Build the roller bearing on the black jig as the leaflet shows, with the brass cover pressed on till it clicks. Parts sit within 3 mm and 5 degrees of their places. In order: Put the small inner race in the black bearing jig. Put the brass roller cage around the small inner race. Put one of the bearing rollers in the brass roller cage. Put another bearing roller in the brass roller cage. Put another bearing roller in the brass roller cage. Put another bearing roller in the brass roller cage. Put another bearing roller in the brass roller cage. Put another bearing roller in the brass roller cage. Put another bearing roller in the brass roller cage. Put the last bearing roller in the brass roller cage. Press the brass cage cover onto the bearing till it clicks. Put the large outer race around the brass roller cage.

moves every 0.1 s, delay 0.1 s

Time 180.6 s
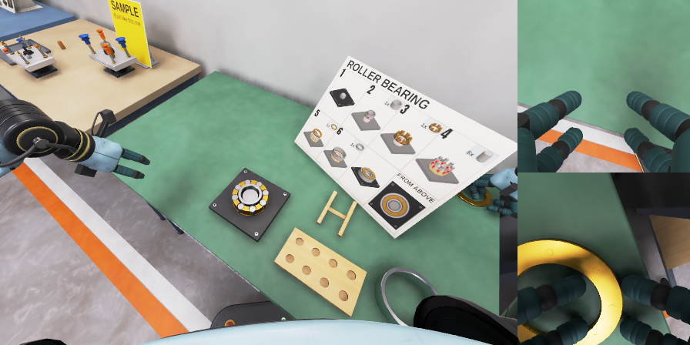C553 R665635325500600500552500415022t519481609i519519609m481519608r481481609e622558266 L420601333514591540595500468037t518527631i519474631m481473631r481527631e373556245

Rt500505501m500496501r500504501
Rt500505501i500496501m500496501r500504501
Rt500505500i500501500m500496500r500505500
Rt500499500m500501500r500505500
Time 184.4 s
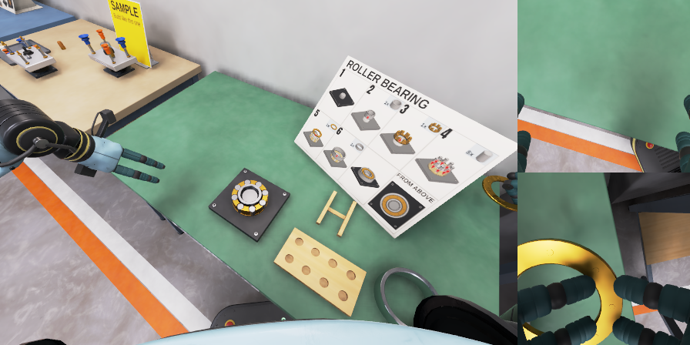C553 R656609307501600501571499429011t519487609i519515609m481514609r481486609e625544236 L419601333514591540595500468112t518573627i519428627m481427627r481572627e372556245

R469474452499477502500 Lm500498499
R467475454499476502500
R466476457499475502500 Li500499500
R465476461500475501500
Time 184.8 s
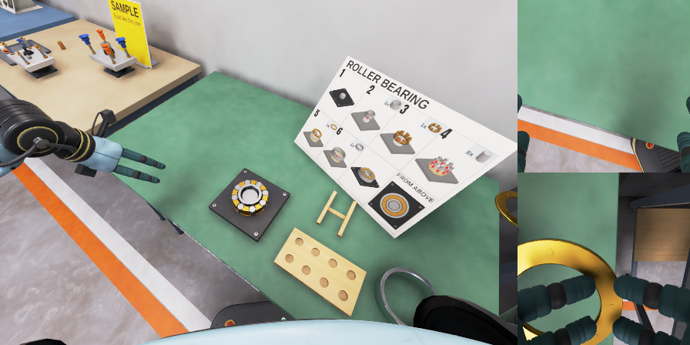C553 R646601292501600500586499450011t519487609i519515609m481514609r481486609e621540220 L419601333514591540595500468112t518575626i519425626m481425626r481574626e372556245

R463477467499475501500
R462479472499476501500
R458480478499481502500
R452480483500488502500e487501479
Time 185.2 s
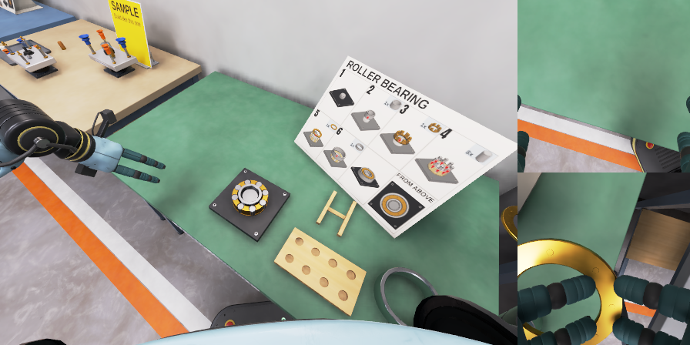C553 R636595284502600500596498471011t519487609i519515609m481514609r481486609e617538211 L419601333514591540595500468112t518575626i519425626m481425626r481574626e373556245

R447480491
R443482500
R443486510
R444490519
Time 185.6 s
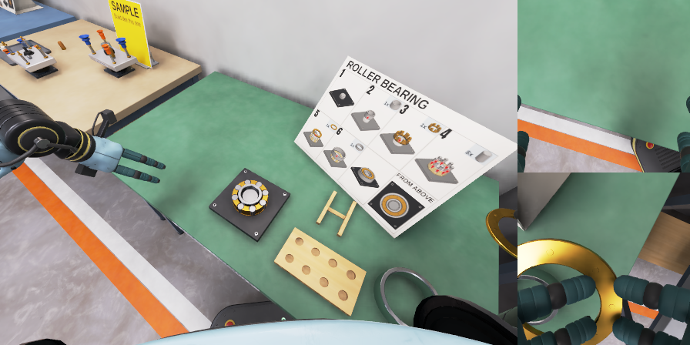C553 R620589282501600501598499478011t519487609i519515609m481514609r481486609e613538205 L420601333514591540595500468112t518575626i519425626m481425626r481574626e373556245

R446494527
R448496532
R450499536e524506554
R451500537e522511562
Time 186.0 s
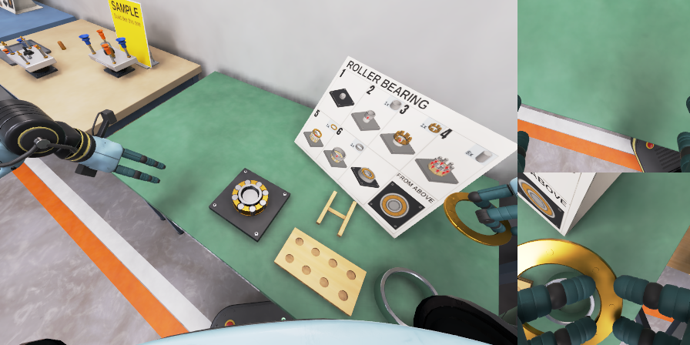C553 R601587291501600500598499478011t519487609i519515609m481514609r481486609e620537217 L420601333514591540595500468112t518575626i519425626m481425626r481574626e373556245

R450502537
R449504535
R448506533
R447508531
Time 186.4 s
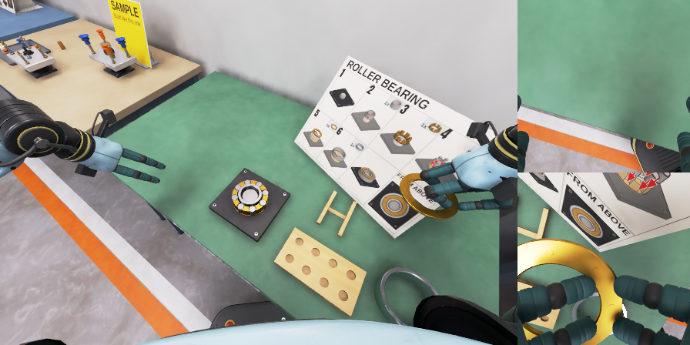C553 R588588302501600500598499478011t519487609i519515609m481514609r481487609e625540233 L420601333514591540595500468112t518575626i519425626m481425626r481574626e373556245

R446510529
R445511527
R445513525500498501500
R445513523500496501500
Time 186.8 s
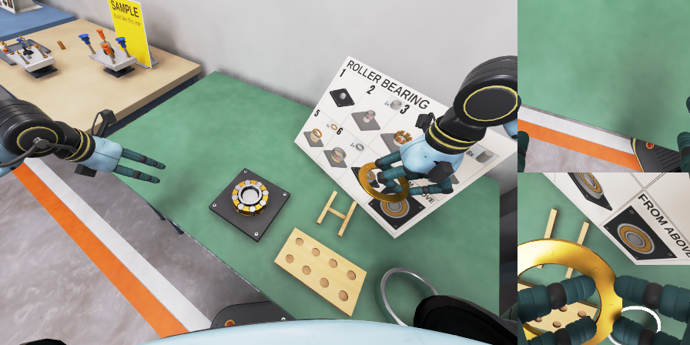C553 R569592312501600500598499479011t519487609i519515609m481514609r481487609e624550261 L420601333514591540595500468112t518575626i519425626m481425626r481574626e373556245

R444515521500491501500
R444517519501485501500e470523555
R444518517501480501500e466520551
R444519516501478501500e463519547
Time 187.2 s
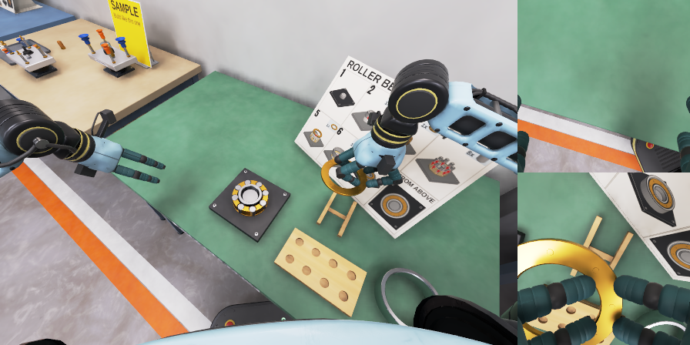C553 R551598319500600499600500491011t519487609i519515609m481514609r481487609e615559279 L420601332514591540595500468112t518575626i519425626m481425626r481574626e373556244

R444520515501477501500i500493497m500494497r500509493e461518543
R444521513501477501500
R444522512501477501500
R445523510501478501500
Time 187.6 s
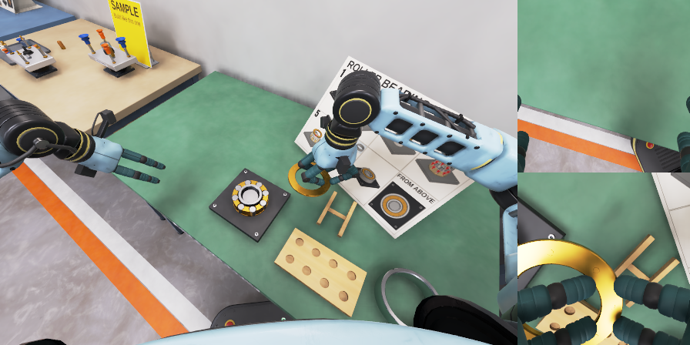C553 R534604324501600499599500516011t519487609i519515609m481515609r481487609e602564293 L420601332514591540595500468112t518575626i519425626m481425626r481574626e373556244

R445523509501478501500
R445524508501479501500
R445525507501479501500
R446526505501479501500
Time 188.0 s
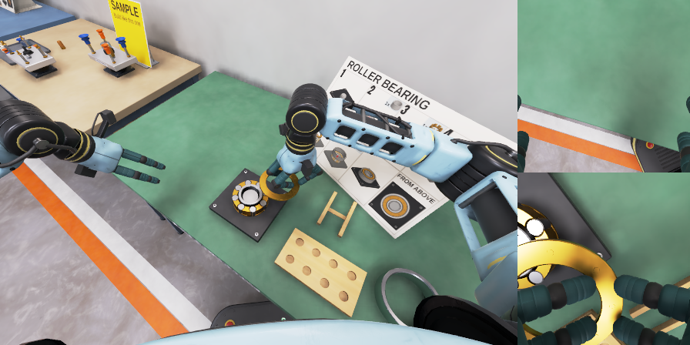C553 R518611327501600499593500536011t519487609i519515609m481515609r481487609e591568300 L420601332514591540595500468112t518575626i519425626m481425626r481574626e373556244

R451523504501481501500
R461519503501485501500e466505510
R473513502501490501500e476501507
hold
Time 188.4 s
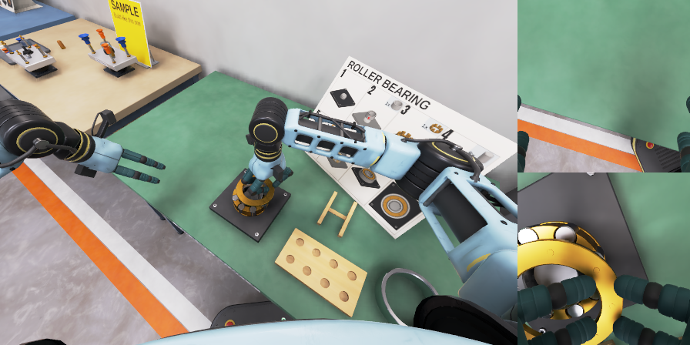C553 R503619328501600499585500553011t519487609i519515609m481515609r481487609e577571305 L420602332514591540595500468112t518575626i519425626m481425626r481574626e373556244

hold
hold
R501500499500499501500
hold
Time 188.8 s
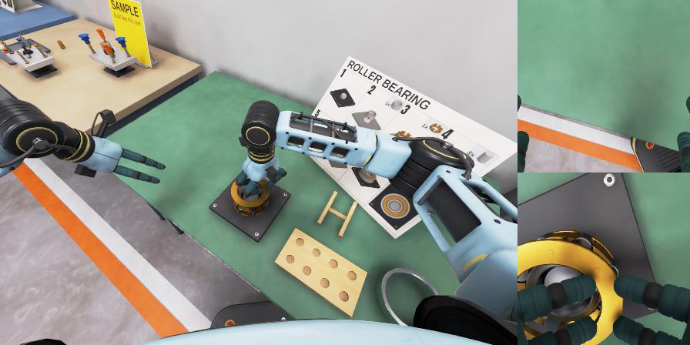C553 R501620329500600500583500556011t519487609i519515609m481515609r481487609e573571306 L420601332514591540595500468112t518575626i519425626m481425626r481574626e373556244

hold
R501499499
hold
L502499499
R502498499
hold
L502499499
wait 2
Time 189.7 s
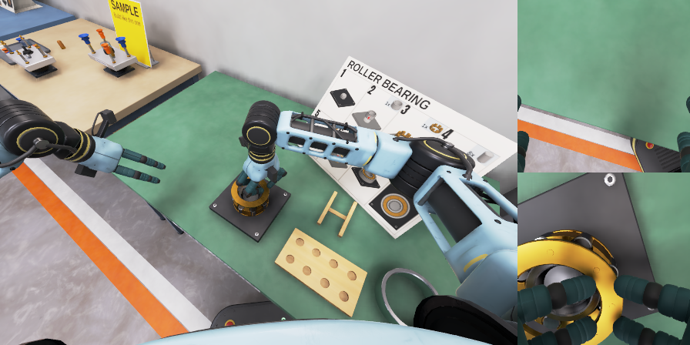C553 R501620329500600500582500557011t519487609i519515609m481515609r481487609e574571306 L420601332514591540595500468112t518575626i519425626m481425626r481574626e373556244

R501502499502500499500
R501505499503500497500
R501507499503500497500
R501507499502500497500
R501506499
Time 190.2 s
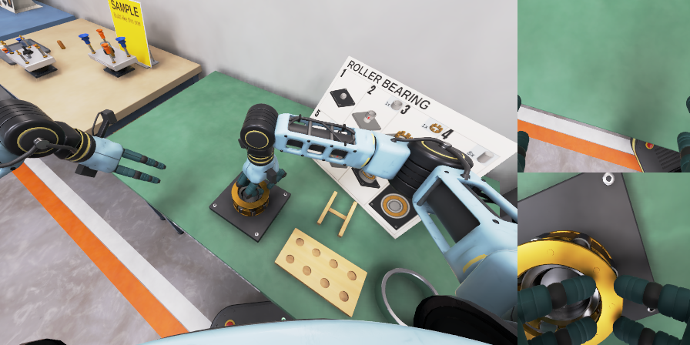C553 R501621329503600502582497557011t519487609i519515609m481515609r481487609e573571306 L420601332514591540595500468112t518575626i519425626m481425626r481574626e373556245

R501505499
hold
hold
L501499499
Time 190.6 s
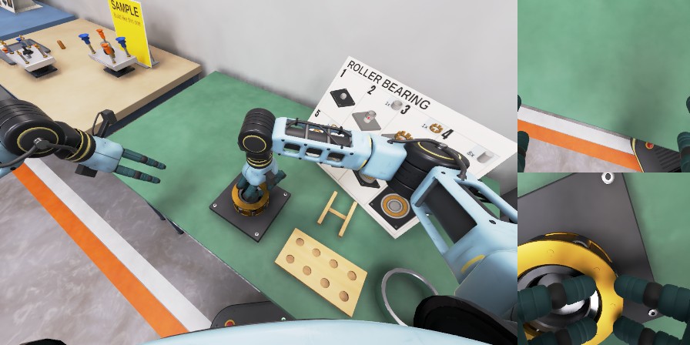C553 R501623329504600503582495556011t519487609i519515609m481515609r481487609e572572306 L420601332514591540595500468112t518575626i519425626m481425626r481574626e373556245

Ri500492495m500493496r500508494
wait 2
Rt500503498i500496497m500496498r500504497
R501499499t500501500i500500501m500501500r500501500
R501494499t500498500i500502500m500502500r500498500
R499488497499500501500t500495500i500505500m500505500r500495500
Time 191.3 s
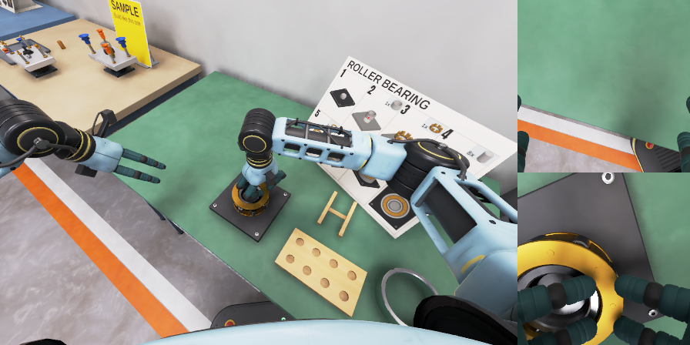C553 R501623329504600503582495557012t519487609i519515610m481515609r481487609e572572306 L420601332514591540595500468112t518575626i519425626m481425626r481574626e373556245

R492484493499500502500t500490500i500509500m500509500r500490500
R485484488498500503500i500507500m500506500
R481488485498500503500i500504500
R481493485r500498500
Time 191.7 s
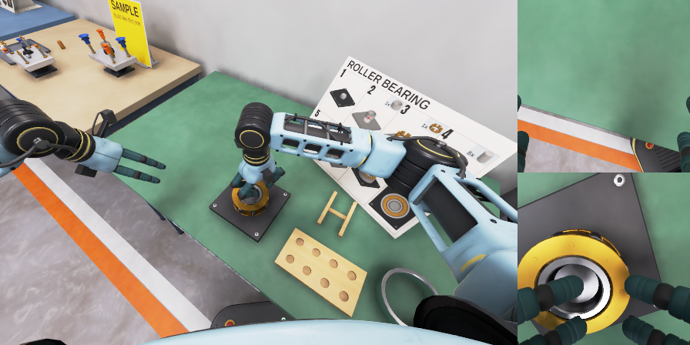C553 R497618326502600501582498557030t519477609i519523610m481523609r481477609e570571306 L420601332514591540595500468112t518575626i519425626m481425626r481574626e373556245

R487496489499500502500
R493498493
hold
hold
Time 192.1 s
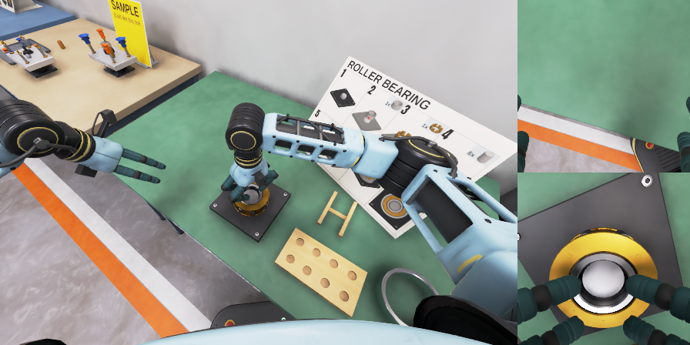C553 R494617323500600500582499557030t519477609i519523610m481523609r481477609e568571307 L420601332514591540595500468112t518575626i519425626m481425626r481574626e373556245

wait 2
Rt500491507i500510507m500511507r500490507
Rt500485514i500516514m500516514r500484514
R501502499i500515513m500516513r500485513
R501505499t500491507
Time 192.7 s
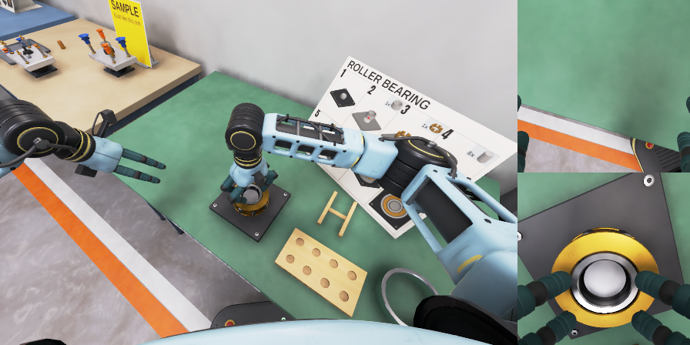C553 R493617323500600500582500557056t519464621i519536621m481536621r481464621e568572307 L420601332514591540595500468112t518575626i519425626m481425626r481574626e373556245

R501508499m500504503r500496503
R501509499
R502509499
R502509499
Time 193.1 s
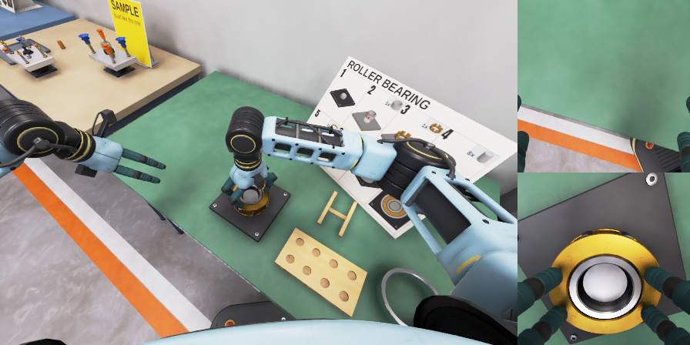C553 R493619324500600501582500557064t519460624i519540624m481540623r481460623e568573307 L420601332514591540595500468112t518575626i519425626m481425626r481574626e373556245

R502512499
R502514499
hold
Rt500500501r500499501
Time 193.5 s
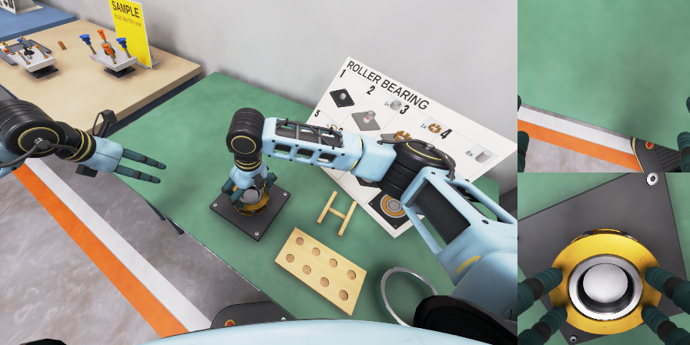C553 R493620324500600501582500557064t519460623i519540623m481540623r481460623e568573307 L420601333514590540595500468112t518575626i519425626m481425626r481574626e373556246

Rr500499502
Rm500499502
hold
R502513500499500499500r500499502
Rt500500501i500500501
Rr500499502
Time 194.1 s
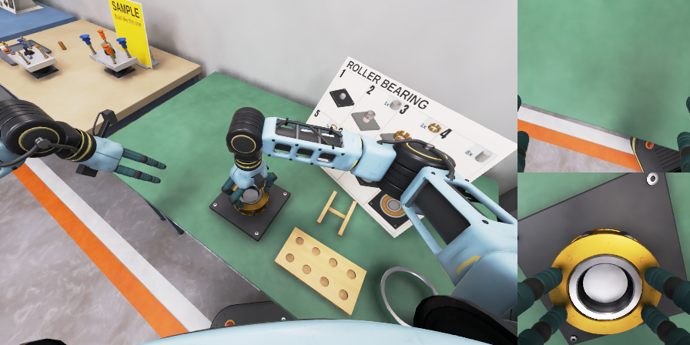C553 R493620324500600500582500557064t519460623i519540623m481540623r481460623e568573307 L420601333514590540595500468112t518575626i519425626m481425626r481574626e373556246

hold
R501509499r500499502
R501501499t500500501m500500502
R507488499501500500500
R516472500503502501500t500500501i500500501e516485502
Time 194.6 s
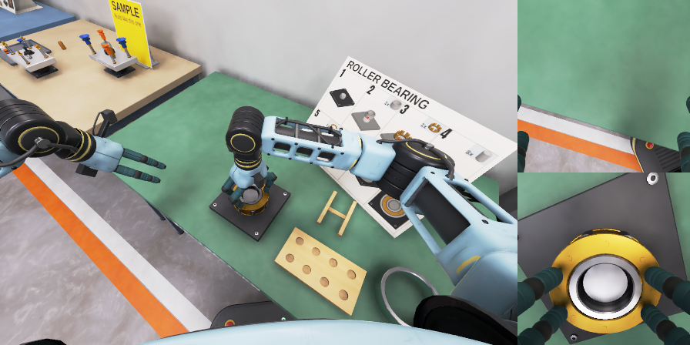C553 R493619324500600500582500557064t519460624i519540624m481540624r481460624e567573307 L420601333514591540595500468112t518575626i519425626m481425626r481574626e373556246

R530457500505503502500e529480500
R544452498506505503500t500500499m500500499r500501499
R555455498506505503500t500500499i500500499
R561458500505505503500
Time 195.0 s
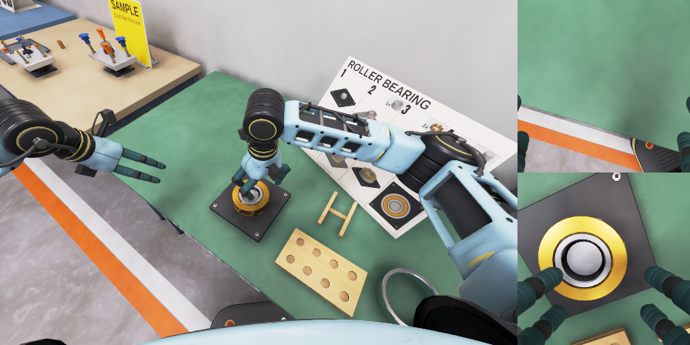C553 R503607324498600505584499554064t519460624i519540624m481540625r481460625e576568306 L420601332514591540595500468112t518575626i519425626m481425626r481574626e373556245

R563460501505505502500
R564460501505505502500
R564460500505505502500
R564460500505505502500
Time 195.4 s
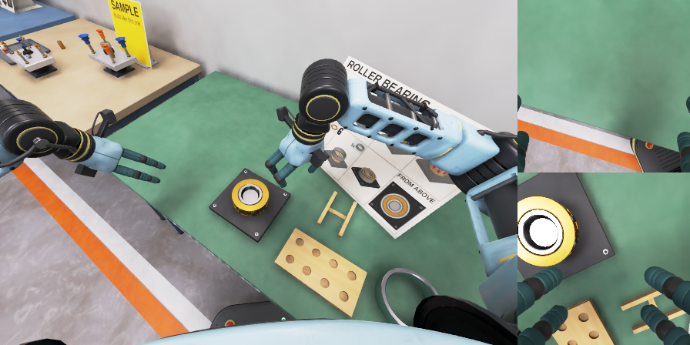C553 R522595324494599512587499549064t519460624i519540623m481540624r481460624e593563299 L420601332514591540595500468112t518575626i519425626m481425626r481574626e373556244

R564460500505505502500
R564460500506505502500
R564460500506505503500
R564460500506505503500
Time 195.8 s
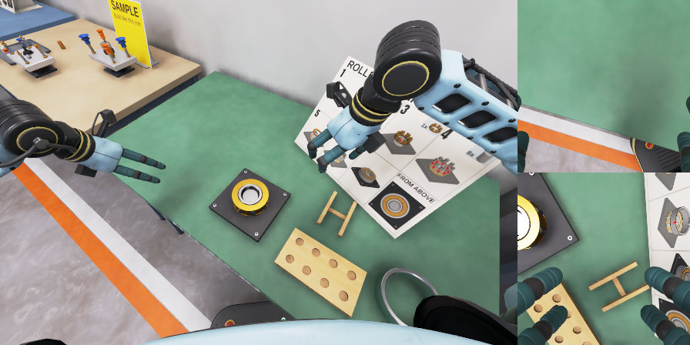C553 R544580325491598519590499543064t519460624i519540623m481540624r481460624e612556283 L420601332514591540595500468112t518575626i519425626m481425626r481574626e373556245

R563460500506506503500
R562461500506506502500
R554465500505505502500
R543473500504504501500
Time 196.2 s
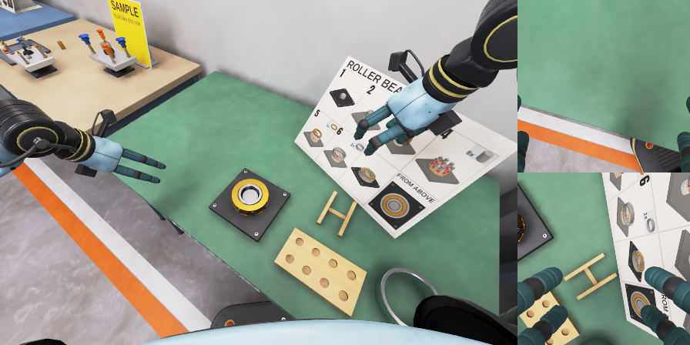C553 R561570326489596525592500538064t519460624i519540623m481540624r481460624e620551271 L420601333514591540595500468112t518575626i519425626m481425626r481574626e373556245

R528482500503502501500
R515490500
hold
hold
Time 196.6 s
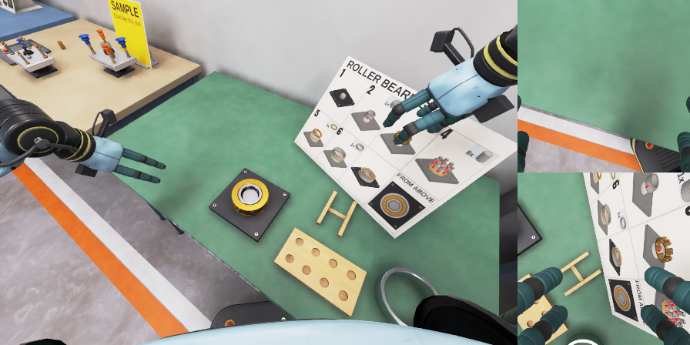C553 R570564326489595529593500536064t519460624i519540623m481540624r481460624e623548262 L420601333514591540595500468112t518575626i519425626m481425626r481574626e373556245

hold
R500500498
hold
B499500494
B496501483
B492503470
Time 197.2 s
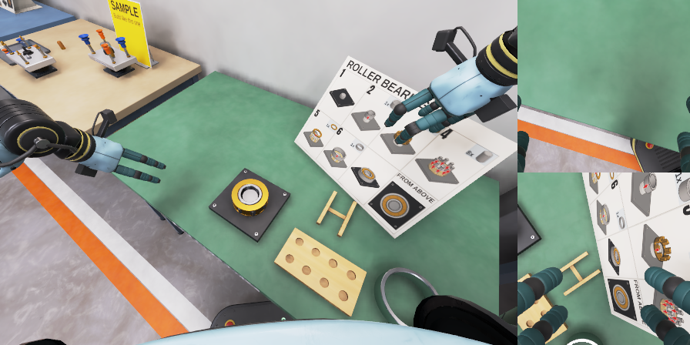C553 R571564326489595529593500536064t519460624i519540623m481540624r481460624e624548260 L420601333514591540595500468112t518575626i519425626m481425626r481574626e373556245

B489504458
B487505447
B485506437
B483507429
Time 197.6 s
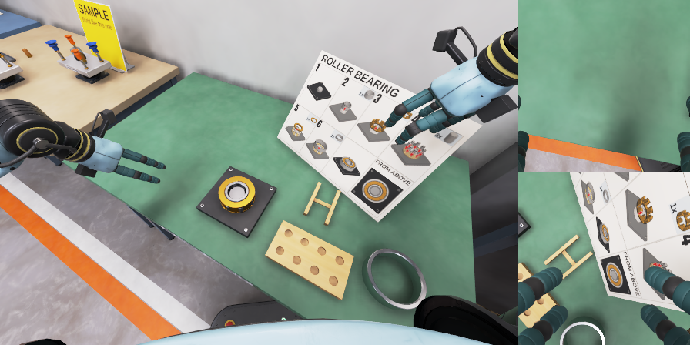C553 R571564326489595529593500536064t519460624i519540623m481540624r481460624e623548262 L420601332514591540595500468112t518575626i519425626m481425626r481574626e373556245

B482508423
B481508420
B481508419
B481508420
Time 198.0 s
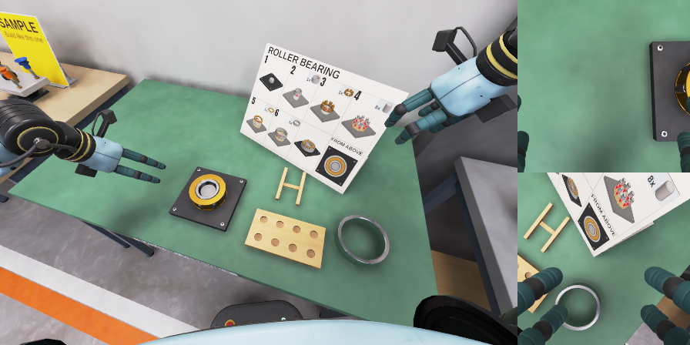C553 R571564326489595529593500536064t519460624i519540623m481540624r481460624e624548257 L420601332514591540595500468112t518575626i519425626m481425626r481574626e373556247

B481508422
B482507427
B484507434
B487506443
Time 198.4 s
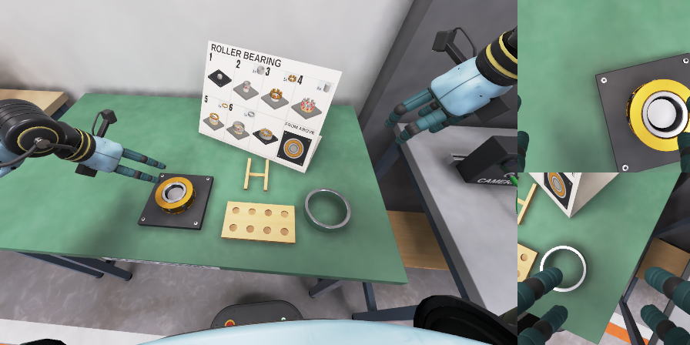C553 R571564326489595529593500536064t519460624i519540623m481540624r481460624e624548258 L420601333514591540595500468112t518575626i519425626m481425626r481574626e373556247

B489504453
B492503465
B494502478
B498501490
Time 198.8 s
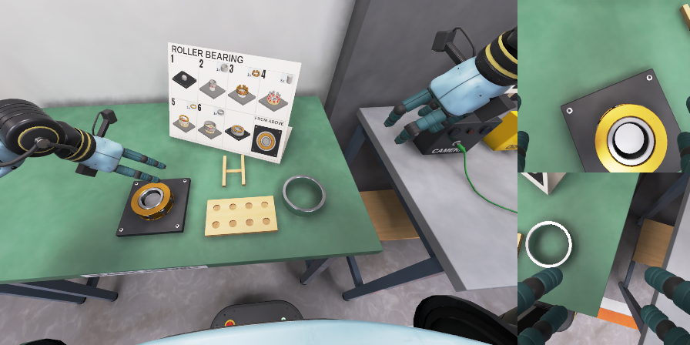C553 R571564326489595529593500536064t519460624i519540623m481540624r481460624e623548261 L420601333514591540595500468112t518575626i519425626m481425626r481574626e373556246

hold
hold
hold
hold
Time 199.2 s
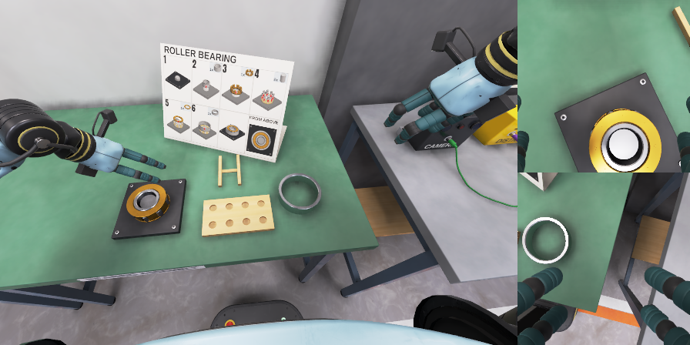C553 R571564326489595529593500536064t519460624i519540623m481540624r481460624e623548262 L420601333514591540595500468112t518575626i519425626m481425626r481574626e373556245

hold
L508499498500501500500
L519499499499503501500
L538499498499506501500
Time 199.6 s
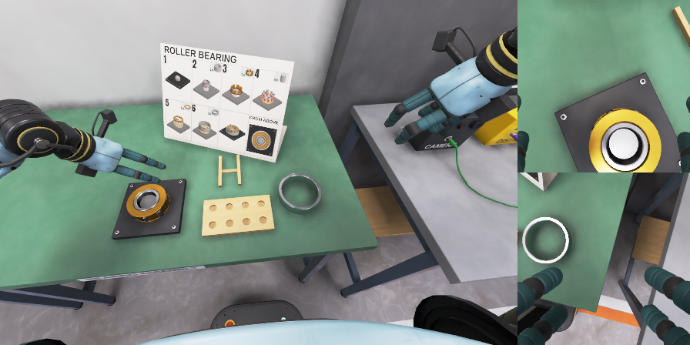C553 R571564326489595529593500536064t519460624i519540623m481540624r481460624e623548262 L420601333514591540595500468112t518575626i519425626m481425626r481574626e373556245

L555498498498509502500
L567499497498511502500
L573499496497512502500
L575500496497512502500
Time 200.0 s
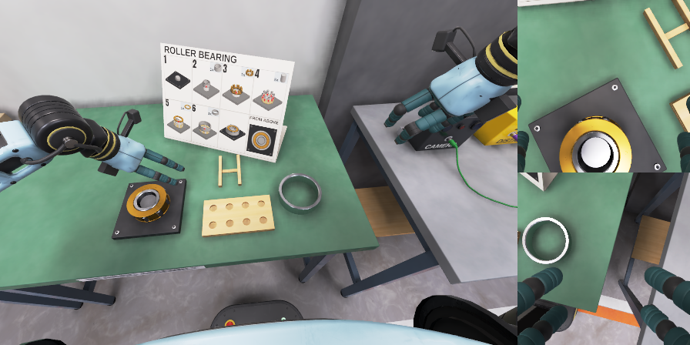C553 R571564326489595529593500536064t519460624i519540623m481540624r481460624e623548262 L435601332515592537592501460112t518575626i519425626m481425626r481574626e376560255

L575501496497512502500
L575502496497512502500
L575504496497513502500
L575505496497512502500
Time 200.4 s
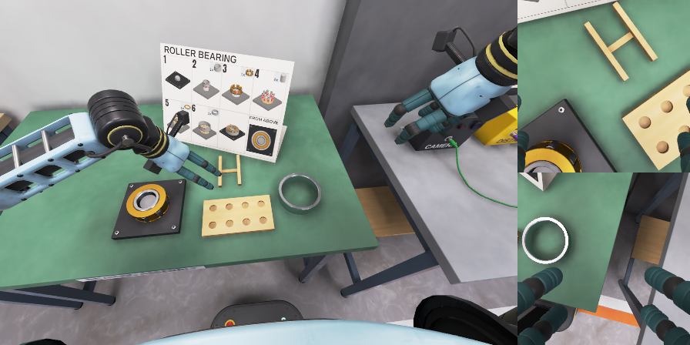C553 R571564326489595529593500536064t519460624i519540623m481540624r481460624e623548262 L462602331517594531585502447112t518575626i519425626m481425626r481575626e390566276

L575506496498512501500
L575507495498511501500
L574508495498511501500
L574510495498511501500
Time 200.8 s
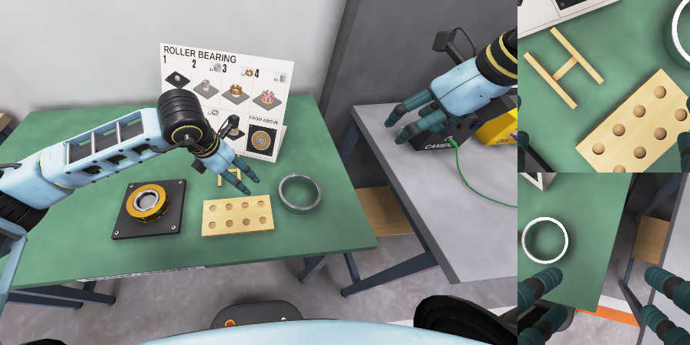C553 R571564326489595529593500536064t519460624i519540623m481540624r481460624e623548262 L483604330518595526578502438112t518575626i519425626m481425626r481575626e403568287

L574511496498512501500
L573513496498512501500
L572515497498512501500
L565520497498511501500
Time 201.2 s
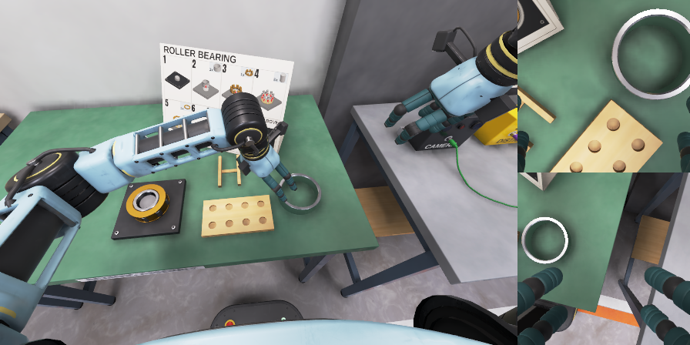C553 R570564326489595529593500536064t519460624i519540623m481540624r481460624e623548262 L510608329519596520569501427112t518575626i519425626m481425626r481575626e429568297

L555524497498511501500
L537526498499509500500
L521525498499507500500
L509518499
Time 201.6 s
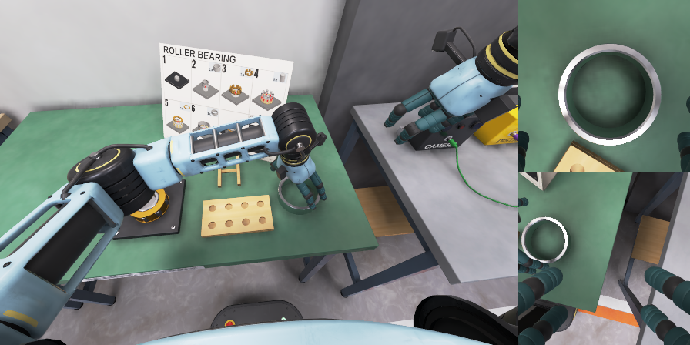C553 R570564326489595529593500536064t519460624i519540623m481540624r481460624e622548262 L525614328519597515561501420112t518575626i519425626m481425626r481575626e442569297

hold
L500503500
hold
hold
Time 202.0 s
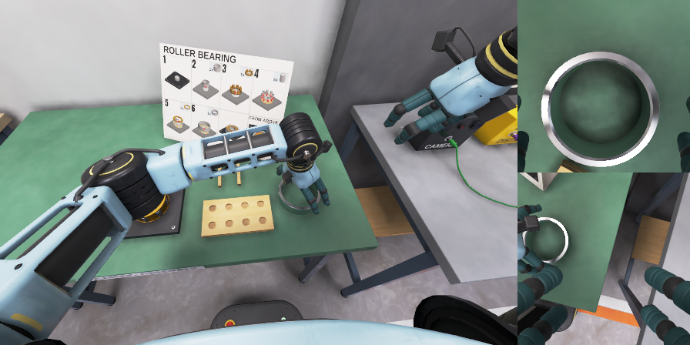C553 R570564326489595529593500536064t519460624i519540623m481540624r481460624e623548262 L528619328520597514558500418112t518575626i519425626m481425626r481575626e444570297

hold
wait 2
L497500499
hold
hold
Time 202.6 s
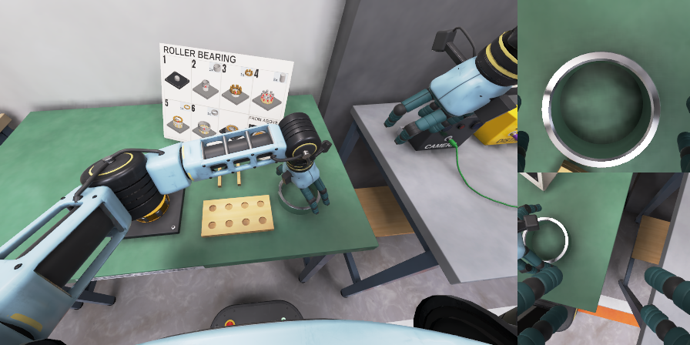C553 R570564326489595529593500536064t519460624i519540623m481540624r481460624e623548262 L528619328520597514558500418112t518575626i519425626m481425626r481575626e444570297

hold
hold
L499504500
L499508501
L500514501
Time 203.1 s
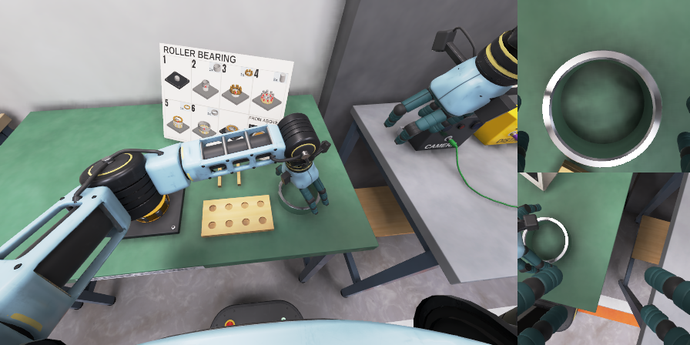C553 R570564326489595529593500536064t519460624i519540623m481540624r481460624e623548262 L528620328520597514558500419112t518575626i519425626m481425626r481575626e444570297

L500517501
L500516500
L499512499
L499507499
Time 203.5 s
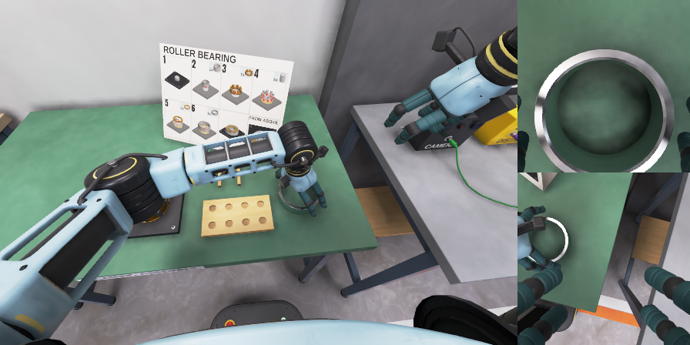C553 R570564326489595529593500536064t519460624i519540623m481540624r481460624e623548262 L528625329520597514558500419112t518575626i519425626m481425626r481575626e444572296

hold
hold
hold
hold
Lt500488505i500512505m500511505r500488505
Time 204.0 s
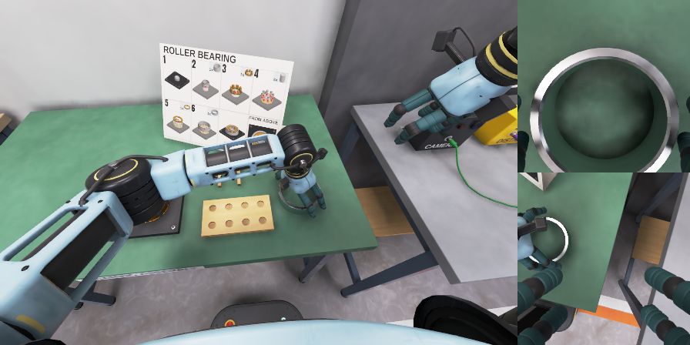C553 R570564326489595529593500536064t519460624i519540623m481540624r481460624e623548262 L528626329520597514558500418112t518575626i519425626m481425626r481575626e444573296

L499500499t500487505
Lt500489504i500511504m500510504r500489504
L499500499t500496502i500510502m500510502r500496502
Lt500492503i500511504m500512504r500489504
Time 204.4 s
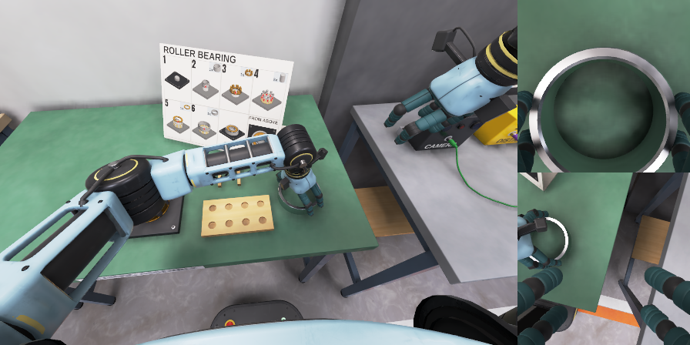C553 R570564326489595529593500536064t519460624i519540623m481540624r481460624e623548262 L528626329520597514558500418112t518566630i519434630m481434630r481566630e444573296

Lt500481505i500526506m500526506r500473506
Lt500471505i500539505m500539505r500457505
L499499499t500469504i500543503m500543503r500455503
L499494499i500543503r500456503
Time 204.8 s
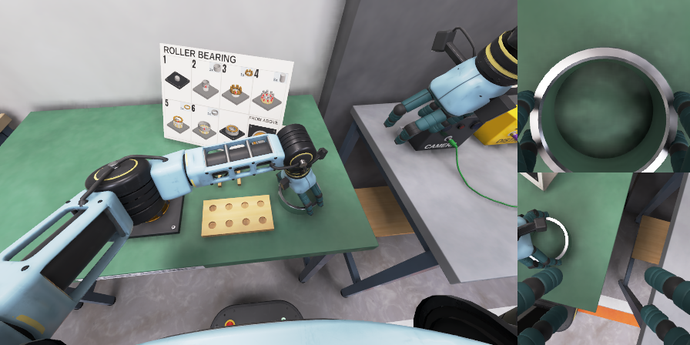C553 R570564326489595529593500536064t519460624i519540623m481540624r481460624e623548262 L528626329520597514558500418112t519564631i519436631m481436630r481564631e444573296

L499487499t499471504
L499478499
L498470498501499500500
L491461497501496500500
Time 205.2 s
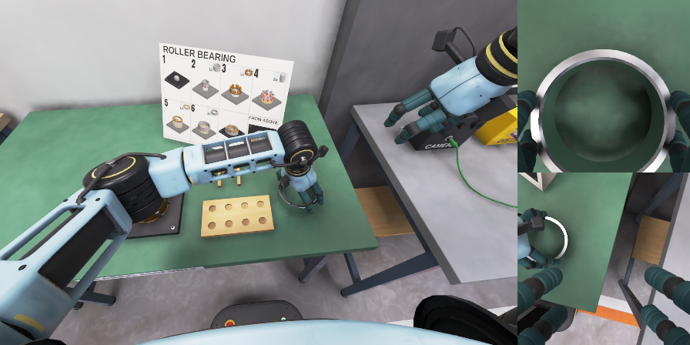C553 R570564326489595529593500536064t519460624i519540623m481540624r481460624e623548261 L528621329520597514558500419088t519547634i519443633m481442632r481564631e444571296

L481458496500493500500t500486500i500539499m500540500r500455502
L467464496500491501500t500488496i500523493m500524493r500475493
L456472496500490500500t500512497i500478497m500479497r500521497
L462484496t500521498i500467499m500467499r500533499
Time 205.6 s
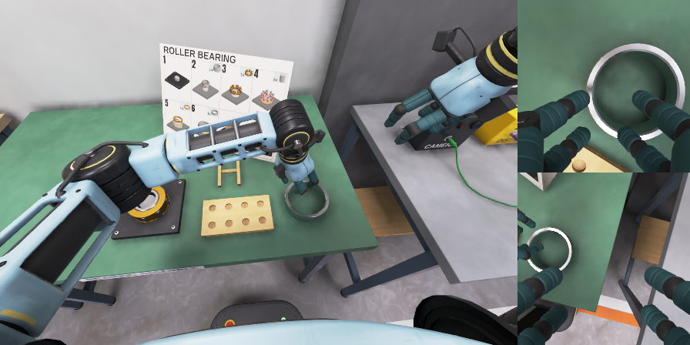C553 R570564326489595529593500536064t519460624i519540623m481540624r481460624e623548262 L521610328519597516564500423032t518530633i519482631m481482631r481519631e439567298

L475493497499495500500t500521499i500468500
L490498497499498501500
Lr500506499
Lr500502499
